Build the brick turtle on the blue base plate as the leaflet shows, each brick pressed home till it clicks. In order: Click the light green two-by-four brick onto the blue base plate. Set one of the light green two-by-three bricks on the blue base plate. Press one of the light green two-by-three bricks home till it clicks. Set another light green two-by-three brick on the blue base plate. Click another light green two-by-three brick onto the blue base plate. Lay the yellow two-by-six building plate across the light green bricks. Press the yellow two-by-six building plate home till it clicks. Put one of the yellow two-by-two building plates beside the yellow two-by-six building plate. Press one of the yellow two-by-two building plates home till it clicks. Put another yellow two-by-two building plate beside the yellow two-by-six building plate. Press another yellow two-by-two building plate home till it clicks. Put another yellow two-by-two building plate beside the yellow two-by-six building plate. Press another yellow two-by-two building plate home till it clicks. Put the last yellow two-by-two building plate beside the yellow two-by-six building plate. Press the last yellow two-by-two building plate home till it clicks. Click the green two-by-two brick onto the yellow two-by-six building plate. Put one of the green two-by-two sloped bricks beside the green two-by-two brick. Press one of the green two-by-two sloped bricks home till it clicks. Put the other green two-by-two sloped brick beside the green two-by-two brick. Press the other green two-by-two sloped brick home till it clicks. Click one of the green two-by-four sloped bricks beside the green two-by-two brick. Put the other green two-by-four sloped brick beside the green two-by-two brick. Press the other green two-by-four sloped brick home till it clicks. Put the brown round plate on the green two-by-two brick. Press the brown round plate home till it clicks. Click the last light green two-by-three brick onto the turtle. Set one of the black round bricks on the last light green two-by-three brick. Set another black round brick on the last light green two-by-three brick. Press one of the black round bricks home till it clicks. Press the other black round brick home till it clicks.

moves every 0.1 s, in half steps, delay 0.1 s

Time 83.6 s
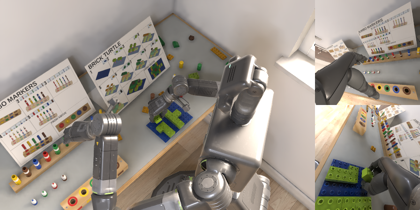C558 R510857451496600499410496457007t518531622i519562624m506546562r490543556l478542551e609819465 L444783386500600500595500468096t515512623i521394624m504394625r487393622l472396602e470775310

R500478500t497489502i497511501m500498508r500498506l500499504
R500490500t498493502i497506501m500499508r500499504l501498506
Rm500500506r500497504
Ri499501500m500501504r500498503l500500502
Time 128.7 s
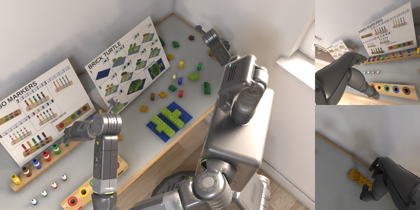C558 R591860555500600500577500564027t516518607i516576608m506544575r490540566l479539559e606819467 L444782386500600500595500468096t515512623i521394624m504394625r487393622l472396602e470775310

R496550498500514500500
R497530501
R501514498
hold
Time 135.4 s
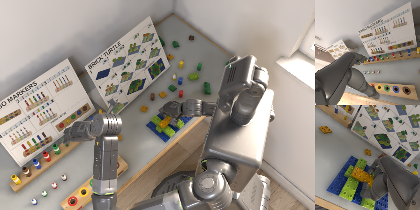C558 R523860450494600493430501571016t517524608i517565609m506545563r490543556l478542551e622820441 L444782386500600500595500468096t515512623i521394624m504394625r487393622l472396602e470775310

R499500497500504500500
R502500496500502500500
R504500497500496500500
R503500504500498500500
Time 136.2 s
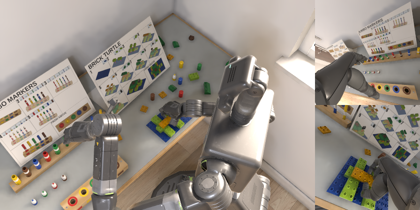C558 R523860450493600493431500572016t516524608i517565609m506545563r490543556l478542551e622820440 L444782386500600500595500468096t515512623i521394624m504394625r487393622l472396602e470775310

R498516499
R500516500
hold
R499506502
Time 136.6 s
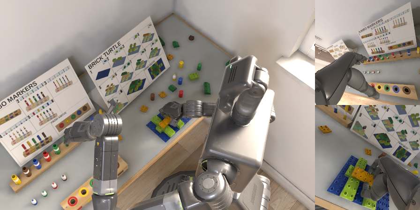C558 R523861450493600493431500572015t516524607i518565607m506545563r490543556l478542551e622819440 L444782386500600500595500468096t515512623i521394624m504394625r487393622l472396602e470775310

R499498502
hold
hold
hold
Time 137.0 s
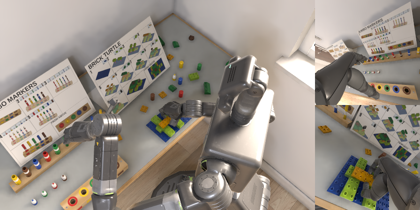C558 R523860450493600493431500572015t516525607i517565608m506545563r490543556l478542551e622820440 L444782386500600500595500468096t515512623i521394624m504394625r487393622l472396602e470775310

R499500502t499507498i502489496
R499498502t500502499i501496499
Rt500499500i500500499
Ri500501499
R499494502t500497500i500501499
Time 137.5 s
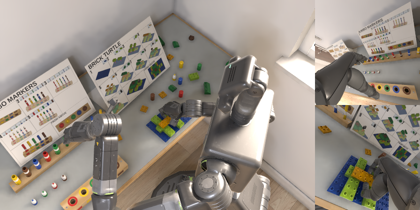C558 R523860450493600493431501572017t516523608i517567608m506545563r490543556l478542551e622820440 L444782386500600500595500468096t515512623i521394624m504394625r487393622l472396602e470775310

R500486500i500502500e497500510
R500478500t499494500i499507500m500500502r500499501l500499501e497500510
R498476499t500497499m500499506r500497503
R500482500t500499499r500498506l500499504
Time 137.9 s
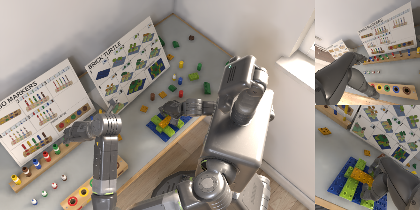C558 R523857450493600493431500572025t516518607i517572608m506544565r490541557l478541551e622820441 L444782386500600500595500468096t515512623i521394624m504394625r487393622l472396602e470775310

Rt501502499i500501500m500500506r500499504l500499504
Rm500500506r500500503l501499506
Rr500500502l501499504
Rr500500502l501499504
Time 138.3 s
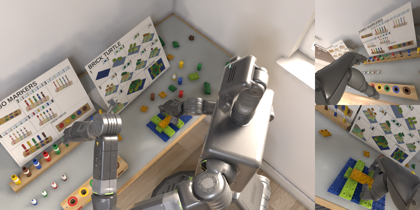C558 R523856450493600493431500572023t517520606i517574608m506544573r490540562l479540557e621820441 L444782386500600500595500468096t515512623i521394624m504394625r487393622l472396602e470775310

Rt500506500i500494500m500500502r500500504
R501502498t501511500i501489500m500500501
Rt501511500i502488500
R501502498t501508500i501492500
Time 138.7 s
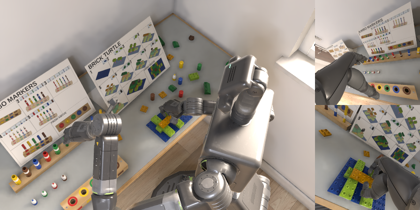C558 R523856450493600493431501572010t517529606i518564608m506544574r490540566l479539559e622820441 L444783386500600500595500468096t515512623i521394624m504394625r487393622l472396602e470775310

R500502500i501495500
R500504500t500504500i500497500
R500504500t499496500i500498499
Rt500498499i501495498m500500498r500500499l500500499
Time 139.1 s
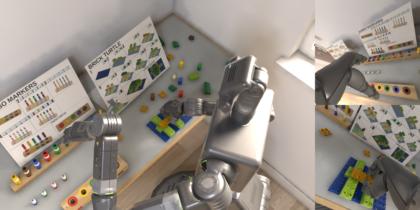C558 R523857450493600493431501572002t518534607i518559608m506544574r490540566l479539559e622820441 L444783386500600500595500468096t515512623i521394624m504394625r487393622l472396602e470775310

R500502500t500501500i500499500m499500500r500500501l500500501
R500502500m500500501l500500501
R499506502t500502500m500500501r500500501
R499512502t500502499i500497499m500500499r500500499l500500499
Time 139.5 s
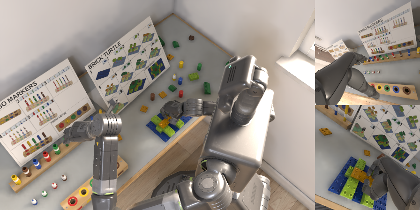C558 R523858450493600493431500572001t518534607i519558608m506543574r490540566l479539560e622819440 L444782386500600500595500468096t515512623i521394624m504394625r487393622l472396602e470775310

R500522500t501504497i501495497m500500497r500500497l501500497
R501534498t501505497i501495498m500500497
R504538497t500502499i500498500m500500497r500500497l501501497
Ri500499502m500500497r500500497l501500497
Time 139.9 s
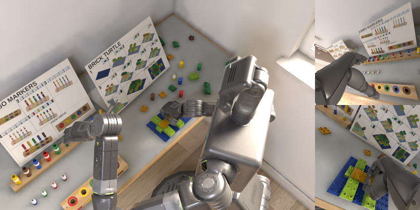C558 R522860450491599494431499572000t518539602i520553603m506543571r490540563l479539557e622819440 L444782386500600500595500468096t515512623i521394624m504394625r487393622l472396602e470775310

R506528494498498495500m500500497r500500497
Rm500500497r500500497l500500498
Rm500500497r500500497l500500498
R506524494
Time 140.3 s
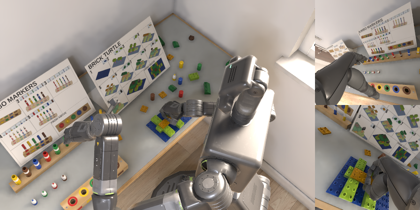C558 R522860451491599493431499572000t518539601i520553602m506544567r491540560l479539554e623819441 L444782386500600500595500468096t515512623i521394624m504394625r487393622l472396602e470775310

R506506494t500497503i499503504m500500501r499500500l501500500
R504488493t499494504i498508505m500499503r500500502l500500503
R503470495t499491504i497512505m500500507r500501505
R501458498t499492503i498510503l500499503
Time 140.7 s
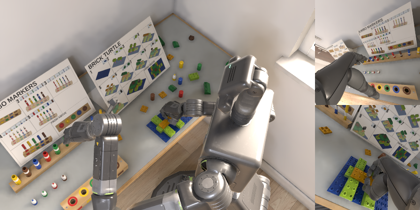C558 R523857450494600493430501572002t518534605i518560607m506543570r490540561l479539556e622820440 L444783386500600500595500468096t515512623i521394624m504394625r487393622l472396602e470775310

R500468500m500501504r500501503l500500502
Rm500500502r500500502l500500502
R499496502t500499500m500500501r499500502
Rl500500502
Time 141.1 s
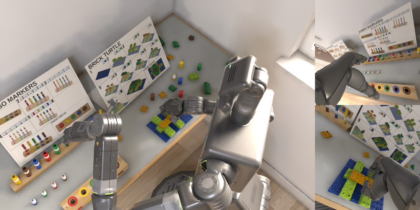C558 R523853450494600493430501572010t517529607i517565608m506543574r490541565l479539559e621820440 L444782386500600500595500468096t515512623i521394624m504394625r487393622l472396602e470775310

Rr500500501
R498494508t500494501i500505500
R496482525501502498500t499491501i499509500
R493478551504502497500e484504539
R489484576505502496500t499495500
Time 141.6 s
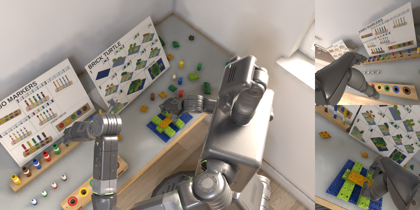C558 R523851453494600493431501572020t517522607i517571608m506543574r490541566l479539560e619821444 L444782386500600500595500468096t515512623i521394624m504394625r487393622l472396602e470775310

R487494595505502496500t500498499
R486504611505502496500
R487510613505502496500t500500499
R486516606506502497500
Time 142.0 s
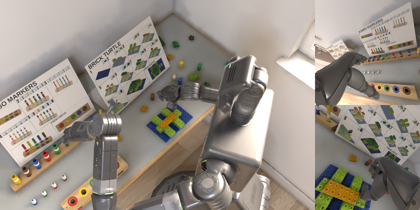C558 R521851469497600496432501573024t517520607i516574608m506543574r490541566l479539560e616820453 L444783386500600500595500468096t515512623i521394624m504394625r487393622l472396602e470775310

R488520586506502497500e486490547
R491522568504502497500
R495518543504502497500
R499508520
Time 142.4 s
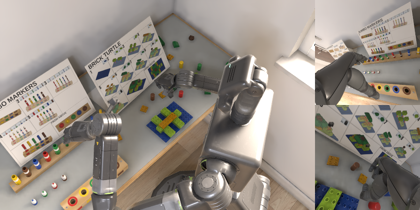C558 R518855489500600499433500574024t516520606i516574608m506543574r490541566l479539560e613818464 L444783386500600500595500468096t515512623i521394624m504394625r487393622l472396602e470775310

hold
hold
hold
hold
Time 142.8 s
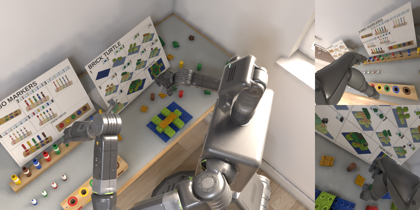C558 R518856491500600500433500574024t516520606i516574608m506543574r490541566l479539560e613818464 L444783386500600500595500468096t515512623i521394624m504394625r487393622l472396602e470775310

hold
R499500497
hold
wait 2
R501530498500504500500
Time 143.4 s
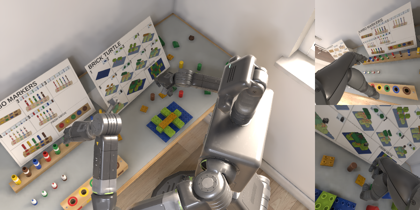C558 R518856490500600500433500574024t516520606i516574608m506543574r490541566l479539560e613818464 L444783386500600500595500468096t515512623i521394624m504394625r487393622l472396602e470775310

R501560498500506500500
R502564496
R499540497
R499520497
